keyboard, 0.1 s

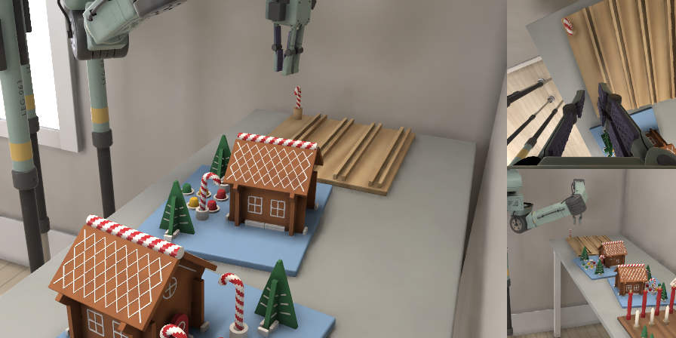R 78 291 1231, -1 100 3, 74 2 -67, 22. Base. Camera 474, 1 40 91, 100 -3 0

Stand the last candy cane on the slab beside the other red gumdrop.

> d7 f2 w23 q3
